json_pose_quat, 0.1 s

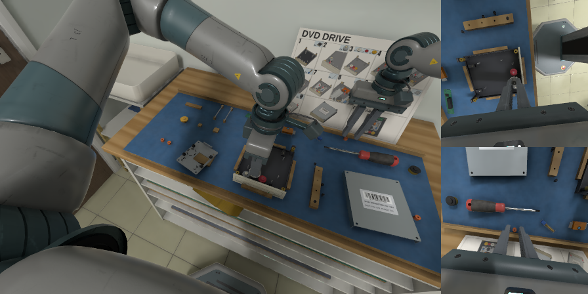R 695 -194 55, 0 0 -100, 1 100 0, 24. L 430 54 71, 0 0 -100, -100 1 0, 11. Camera 128 29 510, 59 25 -77, 39 -92 0
{"right": {"position": [0.695, -0.194, 0.055], "rotation": [0.002, -0.003, -1.000, 0.001], "gripper": 0.024}, "left": {"position": [0.430, 0.054, 0.071], "rotation": [0.002, -0.703, 0.711, 0.001], "gripper": 0.011}}

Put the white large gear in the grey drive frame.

{"right": {"position": [0.696, -0.194, 0.049], "rotation": [0.003, -0.006, -1.000, 0.000]}, "left": {"position": [0.428, 0.054, 0.065], "rotation": [0.000, -0.703, 0.711, 0.000], "gripper": 0.000}}
